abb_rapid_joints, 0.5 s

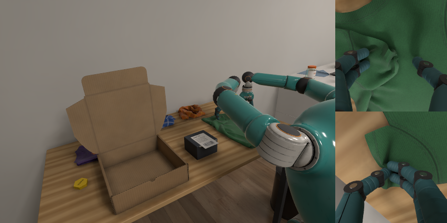R joints 104 63 -59 79 87 -97 -18, 613 -253 819, 0 1 -100, 54 84 1, 0, tips 0 -8 145, 12 2 146, -12 4 146. L joints 132 19 -89 52 -86 82 -53, 627 -84 832, 20 5 -98, -40 -91 -13, 72, tips 0 45 145, 12 -44 147, -12 -44 147. Torso joints 324. Base. Camera -165 726 1362, 82 -42 -39, -49 -87 -9
T_ROB_R: MoveAbsJ [104.3,63.4,-58.9,79.3,87.2,-97.1,-18.3], vmax, fine, tool0;
T_ROB_R: g_MoveTo 0.0;
T_ROB_R: Set_thumb [0.0,-8.4,145.2];
T_ROB_R: Set_index [11.5,1.8,146.3];
T_ROB_R: Set_middle [-11.5,3.9,146.2];
T_ROB_L: MoveAbsJ [132.0,18.7,-88.8,52.0,-85.8,82.3,-52.8], vmax, fine, tool0;
T_ROB_L: g_MoveTo 71.7;
T_ROB_L: Set_thumb [0.0,44.8,145.5];
T_ROB_L: Set_index [11.5,-44.0,146.6];
T_ROB_L: Set_middle [-11.5,-44.1,146.7];
Set_torso [324.2];
Set_base [0.0,0.0,0.0];

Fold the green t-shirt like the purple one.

T_ROB_R: MoveAbsJ [104.2,63.4,-58.9,79.3,87.2,-97.0,-18.3], vmax, fine, tool0;
T_ROB_R: Set_thumb [0.0,18.6,128.6];
T_ROB_R: Set_index [11.5,-19.5,134.0];
T_ROB_R: Set_middle [-11.5,-16.8,134.6];
T_ROB_L: MoveAbsJ [132.2,18.5,-88.7,51.5,-85.7,82.5,-53.0], vmax, fine, tool0;
T_ROB_L: g_MoveTo 72.2;
T_ROB_L: Set_thumb [0.0,45.0,145.4];
T_ROB_L: Set_index [11.5,-44.2,146.5];
T_ROB_L: Set_middle [-11.5,-44.5,146.6];
Set_base [0.1,0.0,0.0];
